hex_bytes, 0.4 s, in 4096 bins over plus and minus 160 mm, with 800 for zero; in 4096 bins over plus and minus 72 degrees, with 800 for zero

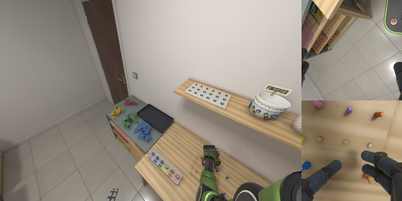R 484 982 299, -6 100 2, -89 -6 45, 30, tips 0 -24 145, 12 23 147, -12 23 146. L -217 833 43, 3 88 48, -4 48 -88, 126, tips 0 75 145, 12 -74 147, -12 -74 147. Base. Camera 1845, 0 65 76, 100 0 0

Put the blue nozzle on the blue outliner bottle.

78F47F8777FF8176EBC418008008008008008008008008008047FF7FF800800800000800800800800800800800800800800800800
